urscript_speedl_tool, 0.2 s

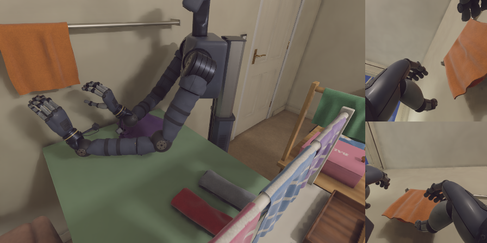R -407 348 761, -97 -26 0, 25 -94 -24, 60, tips 15 9 124, 21 84 125, 4 84 125, -13 85 122, -27 87 109. L -525 343 641, -90 -34 28, -27 93 25, 62, tips 15 -9 124, 21 -85 125, 4 -85 125, -12 -85 122, -27 -87 109. Base. Camera 1441, 1 53 85, 100 -3 0

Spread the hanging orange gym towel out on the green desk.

speedl(in_tool([0.000, 0.000, 0.000, 0.00, 0.00, 0.00]), a=5) # right
rq_move(94) # right
set_thumb([0.000, 0.000, 0.000]) # right
set_index([0.000, 0.000, 0.000]) # right
set_middle([0.000, 0.000, 0.000]) # right
set_ring([0.000, 0.000, 0.000]) # right
set_little([0.000, 0.000, 0.000]) # right
speedl(in_tool([-0.026, 0.010, 0.087, 0.11, 0.38, -0.26]), a=5) # left
rq_move(92) # left
set_thumb([0.000, 0.000, 0.000]) # left
set_index([0.000, 0.000, 0.000]) # left
set_middle([0.000, 0.000, 0.000]) # left
set_ring([0.000, 0.000, 0.000]) # left
set_little([0.000, 0.000, 0.000]) # left
set_base([0.000, 0.000, 0.00])
